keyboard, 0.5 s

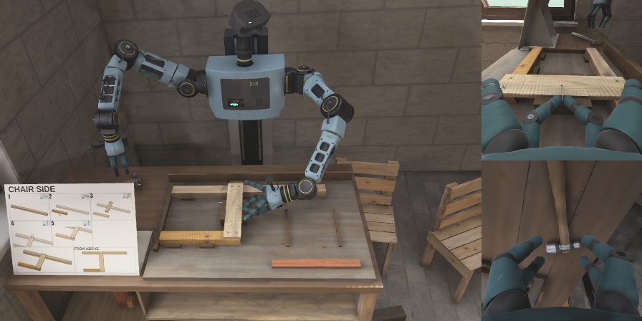R -525 977 1251, 0 100 -1, -32 1 95, 55, tips 19 -36 131, 19 36 131, -19 36 131, -19 -36 131. L -43 1004 1043, -96 28 1, 1 0 100, 112, tips 19 91 116, 19 -91 117, -19 -7 131, -19 9 130. Base. Camera 1083, -4 61 79, 100 6 0

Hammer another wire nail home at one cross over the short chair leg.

L> r3 middle 0 -3 0 ring 0 -2 1
